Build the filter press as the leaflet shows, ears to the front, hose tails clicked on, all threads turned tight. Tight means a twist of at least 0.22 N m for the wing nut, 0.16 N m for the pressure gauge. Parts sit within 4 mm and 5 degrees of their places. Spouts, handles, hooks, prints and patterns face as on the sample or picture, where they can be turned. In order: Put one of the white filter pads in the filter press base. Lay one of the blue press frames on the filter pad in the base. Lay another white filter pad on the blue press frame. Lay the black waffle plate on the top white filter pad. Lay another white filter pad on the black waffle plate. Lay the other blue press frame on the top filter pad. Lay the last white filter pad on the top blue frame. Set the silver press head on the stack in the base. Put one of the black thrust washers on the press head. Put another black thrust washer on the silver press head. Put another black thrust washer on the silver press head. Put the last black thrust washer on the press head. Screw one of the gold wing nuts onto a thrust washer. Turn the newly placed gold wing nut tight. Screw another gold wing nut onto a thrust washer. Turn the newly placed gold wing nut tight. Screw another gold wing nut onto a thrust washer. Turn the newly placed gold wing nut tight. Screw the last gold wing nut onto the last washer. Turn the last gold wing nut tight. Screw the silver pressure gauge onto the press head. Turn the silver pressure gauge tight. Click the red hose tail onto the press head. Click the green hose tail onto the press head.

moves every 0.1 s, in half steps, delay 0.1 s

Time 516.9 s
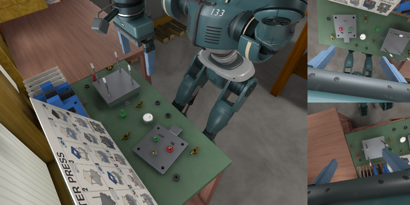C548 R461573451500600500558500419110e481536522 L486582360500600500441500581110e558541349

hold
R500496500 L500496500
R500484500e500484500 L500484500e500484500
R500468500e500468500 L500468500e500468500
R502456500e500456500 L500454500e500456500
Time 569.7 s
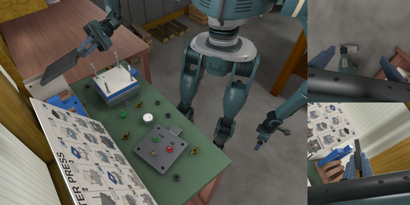C548 R431603406460506409466406509014e453553516 L632759395500600500440500420110e648631393

R547520572504478532500
R555522561504480530500e516478514
R567526547502484526500e502494502
R581532531499486522500e489514491
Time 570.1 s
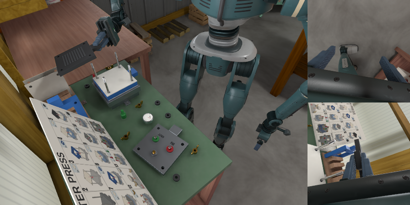C548 R442608420474502404485401502014e456547519 L632759395500600500440500420110e648631393

R592538519501488518500
R586534510500490514500
R576528507500494512500
R557522504499494510500
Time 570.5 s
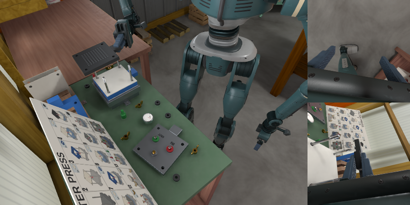C548 R460615424481501402496400500014e452553515 L632759395500600500440500420110e648631393

R541516502499496508500
R524508501
R512504500
hold
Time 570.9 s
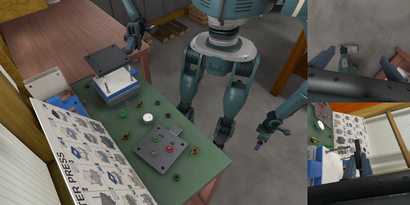C548 R468618425483501401500400499014e450557513 L632759395500600500440500420110e648631393

hold
R500498500498498502500
hold
R500498500498500502500
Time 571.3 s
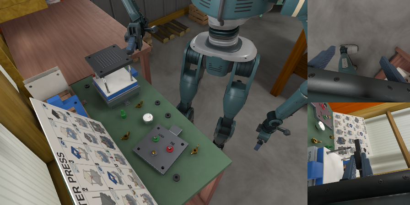C548 R468619425484501401500400499014e450557513 L632759395500600500440500420110e648631393

hold
hold
R500502500
R500506500
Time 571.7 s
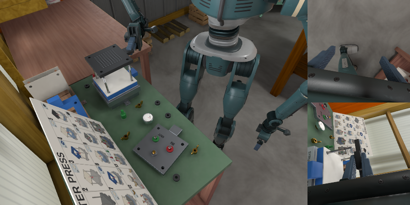C548 R468619425484500401500400500014e449557513 L632759395500600500440500420110e648631393

R500514500
R500522500498498502500
R500536500498498500500
R500548500500500498500
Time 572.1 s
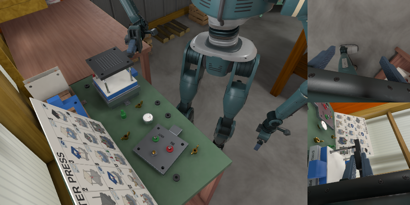C548 R468624425485500401500400500014e447562510 L632759395500600500440500420110e648631393

R500562500501500496500
R500568500503500495500
R500556500
R500538500502500500500
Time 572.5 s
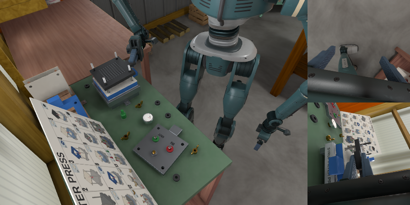C548 R468637425485503401496400498014e444572504 L632759395500600500440500420110e648631393

R500520500
R500508500
R500502500
hold
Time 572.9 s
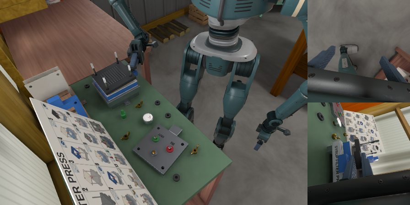C548 R468640425485503401496400497014e444574502 L632759395500600500440500420110e648631393

hold
hold
R500498500500500500510
R500498500500500500504
R503498504
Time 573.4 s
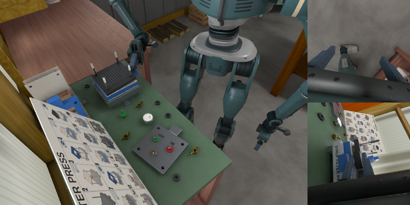C548 R468640425485504401496400497020e444574503 L632759395500600500440500420110e648631393

R504502512
R510500525
R516500538
R513494547500502498500
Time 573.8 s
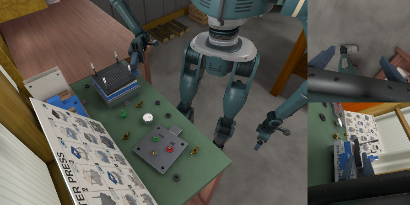C548 R470640430485504401496400497018e444574503 L632759395500600500440500420110e648631393

R501488546499504494500
R480478547496510488500
R456464545495516478500
R437456537496520472500
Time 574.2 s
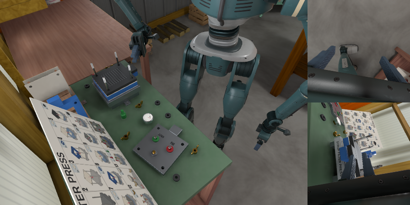C548 R466635439478504402487401499018e446567507 L632759395500600500440500420110e648631393

R427454526496522470500
R426462508494524471500e525444533
R424472491494524469500e522458525
R422480475496524468500e519470520
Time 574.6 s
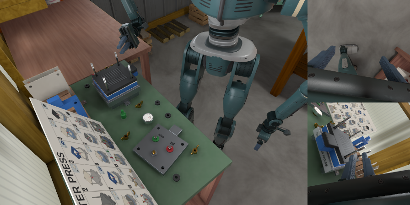C548 R451627442464507407466406507018e450554514 L632759395500600500440500420110e648631393

R422486465496524468500
R421486457496524468500
R423488456496524468500
R421490457496524470500
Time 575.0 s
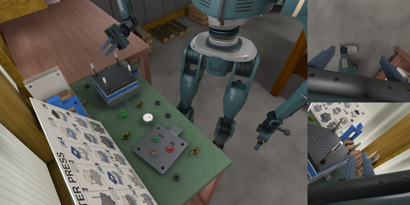C548 R434624434450514414447417517018e453551516 L632759395500600500440500420110e648631393

R423492456496524470500
R423490456496524470500
R423490456496524468500
R425490458496524470500
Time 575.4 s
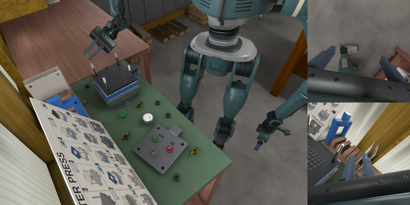C548 R417622425440523423435431531018e452553516 L632759395500600500440500420110e648631393

R425490458496524470500
R430492461496522470500
R436494465496522468500
R450498473496524468500
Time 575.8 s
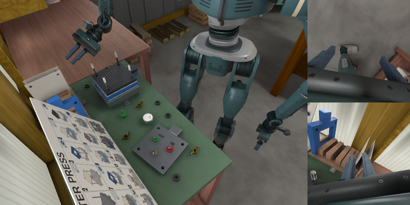C548 R402621416434534433427448545018e449557512 L632759395500600500440500420110e648631393

R463502479496524468500
R472504486497524468500
R476504489497524468500
R480506491496524468500
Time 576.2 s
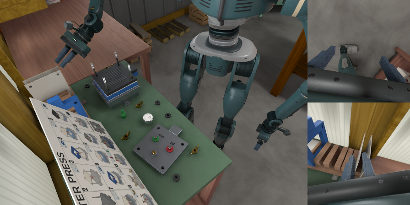C548 R395621413433548444427466559018e447559509 L632759395500600500440500420110e648631393

R482508490496524468500
R482506488496524468500
R482506488496524470500
R484506490496522470500
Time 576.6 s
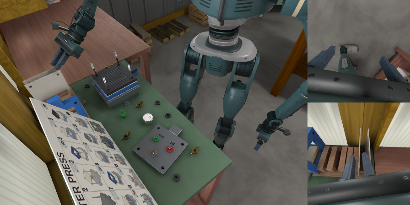C548 R391622410436561453432484572018e444563505 L632759395500600500440500420110e648631393

R485506492496520474500
R487502494497516478500
R493502493498512484500
R495502497499508490500
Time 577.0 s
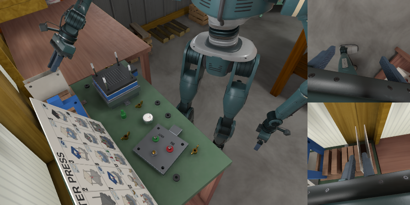C548 R389623409441570459440497580018e443566501 L632759395500600500440500420110e648631393

R498502498499506494500
hold
hold
hold
R493506497
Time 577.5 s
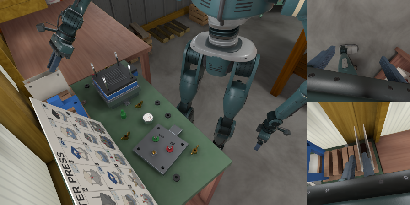C548 R388623408442571460442498582018e442567500 L632759395500600500440500420110e648631393

R489514493
R482522488
R480526485
R478526485
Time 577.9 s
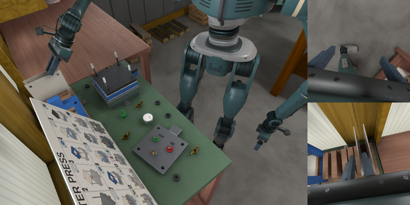C548 R385627406442571460442498582018e441570497 L632759395500600500440500420110e648631393

R482524486
R486520488
R489514491
R493508495
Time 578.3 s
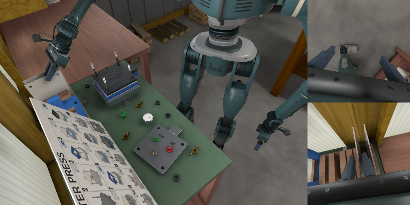C548 R382631404442571460442498581018e440573493 L632759395500600500440500420110e648631393

hold
hold
R500500500500500498482
hold
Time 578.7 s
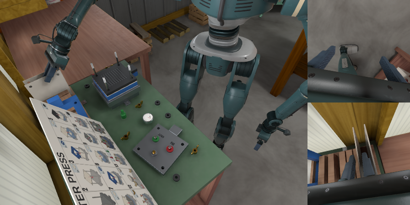C548 R382632404442571460442499582017e440573493 L632759395500600500440500420110e648631393

R500500500500500500500
R500500500
R500498500
R500492500
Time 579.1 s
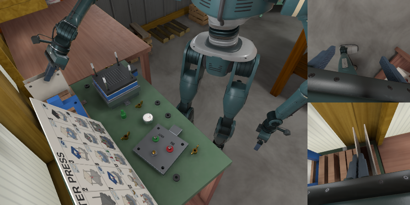C548 R381632404442571460442499582002e440573493 L632759395500600500440500420110e648631393

R500482500
R500466500
R500454500
R502450500500498502500
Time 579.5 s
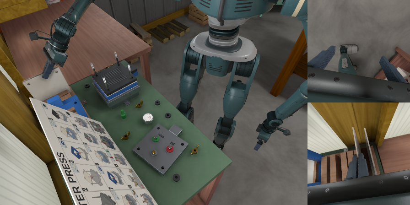C548 R381625404442571460442499582002e440572494 L632759395500600500440500420110e648631393

R506454497501496504500
R513460492502490514500
R521466489503484522500
R526474486504480528500
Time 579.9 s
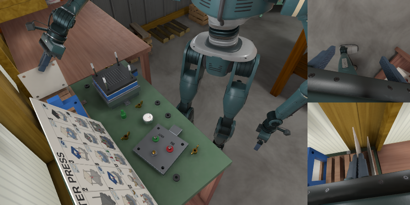C548 R384617402439567457437492577002e441569496 L632759395500600500440500420110e648631393

R530476484504478530500
R532478481504478530500
R532476481504478532500
R532476483504478532500
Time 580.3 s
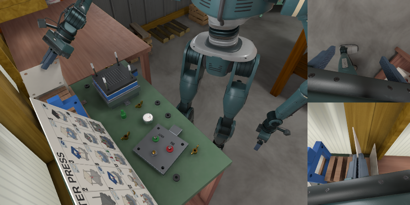C548 R390612398433554449429474566002e442568499 L632759395500600500440500420110e648631393

R532476483504478532500
R534476483504478530500
R534478483504478530500
R534476483504476532500
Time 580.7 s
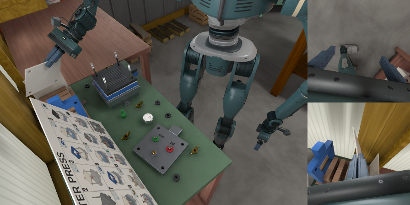C548 R397607395431541440427456553002e443567501 L632759395500600500440500420110e648631393

R534476483504476532500
R534476485504478530500
R535480489504478530500
R539484503504478532500
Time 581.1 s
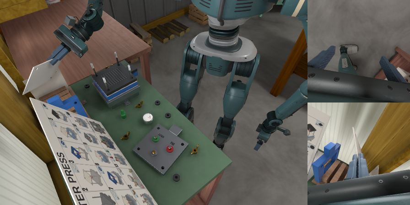C548 R405602392435528429432438539002e443565502 L632759395500600500440500420110e648631393

R539490519504478532500
R542496537504478532500e519468536
R543502550504478532500e527464545
R546504556504478532500
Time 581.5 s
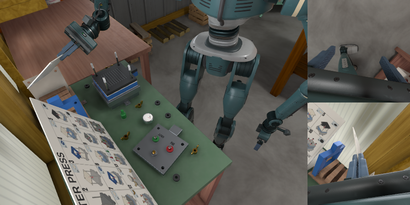C548 R414601398442516420443422526002e447559510 L632759395500600500440500420110e648631393

R547506560504478532500
R547506560504476532500
R547506558504476532500
R549506558504476532500
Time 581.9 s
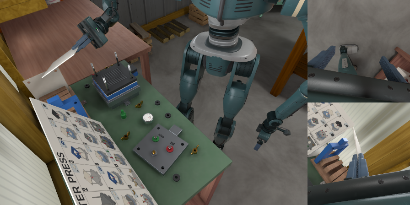C548 R424602411453508412458410514002e454550517 L632759395500600500440500420110e648631393

R549506558504478532500
R549506558504478532500
R551510557504478532500
R555518545504478530500
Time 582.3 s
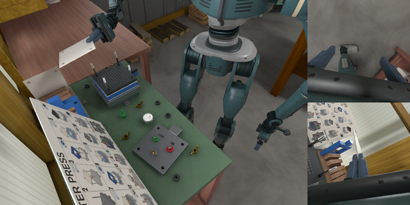C548 R434604423467502406477403506002e459543520 L632759395500600500440500420110e648631393

R561528530504480526500
R566540509503484522500
R568546492503488518500
R564548483502490516500
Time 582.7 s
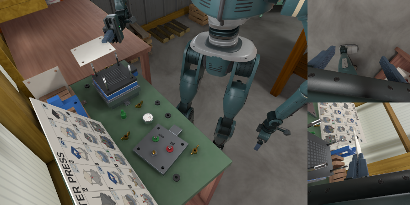C548 R448611426478500402493400501002e455546518 L632759395500600500440500420110e648631393

R556544482502492512500
R544536486501494508500
R531524490501494506500
R517514494
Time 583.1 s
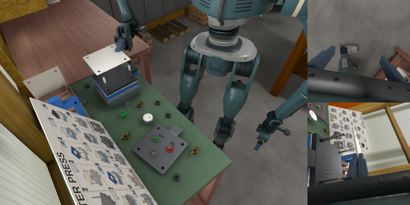C548 R458619423483500401500400501002e450555513 L632759395500600500440500420110e648631393

R508508497
hold
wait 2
R500502500
R500506500
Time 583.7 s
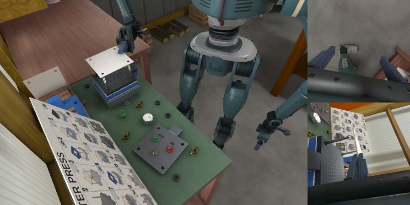C548 R459620423484500401500400500002e449556512 L632759395500600500440500420110e648631393

R500514502
R500520502502500500500
R500530500504500497500
R500538498503500493500
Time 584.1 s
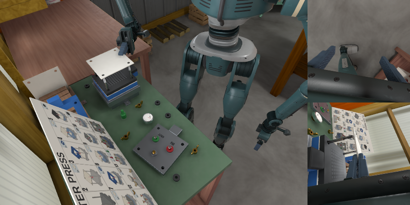C548 R459623423484500401500400500002e448559511 L632759395500600500440500420110e648631393

R500554500507500489500
R500558500509500489500
R500548500509500491500
R500532500
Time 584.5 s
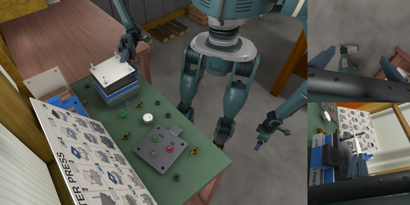C548 R459634423484506401493400495002e446566507 L632759395500600500440500420110e648631393

R500518502504500497500
R500508502
hold
R502500500
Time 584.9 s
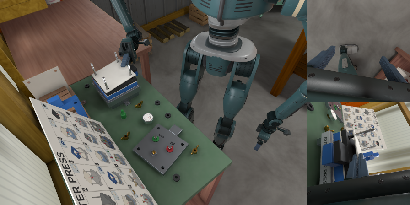C548 R459637423484508402492401493002e445567506 L632759395500600500440500420110e648631393

hold
hold
R502500500500500500510
R502500500500500500506
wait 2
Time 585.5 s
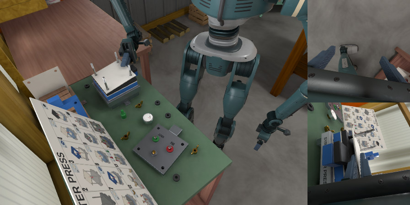C548 R459637423484508402492401493006e445567506 L632759395500600500440500420110e648631393

R501500504
R504498512
R508498525
R514498538
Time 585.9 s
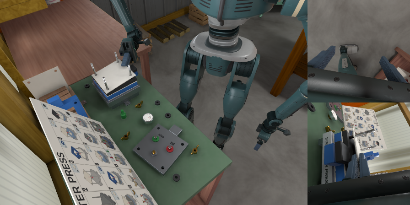C548 R460637426484508402491401493006e445566507 L632759395500600500440500420110e648631393

R514494538500502498500
R508486529499504494500
R497474508498510488500
R481460482495516480500
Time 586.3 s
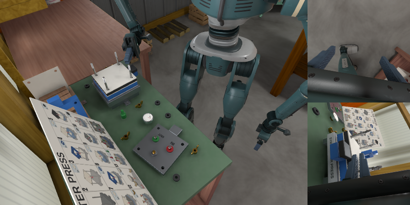C548 R462634431481508402487401494006e447563509 L632759395500600500440500420110e648631393

R470448460494520475500
R467444450496522470500e515474520
R467444450496524470500e515480520
R465444452496524470500
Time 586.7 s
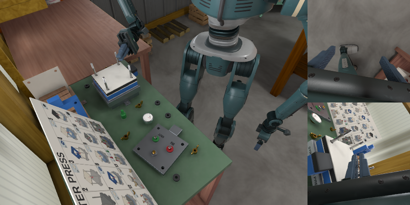C548 R455623422467510406467406501006e449557512 L632759395500600500440500420110e648631393

R461448451496524470500
R455456450494524471500
R444468449494524471528
R432482449496524470500
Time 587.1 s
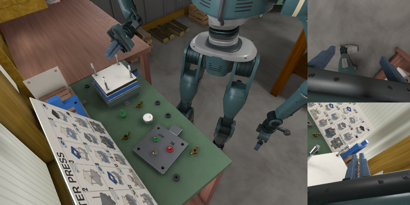C548 R445614411454515413449415513007e450557513 L632759395500600500440500420110e648631393

R424492448496524470500
R416498447496524470500
R414500448496526470500
R414500448496526470500
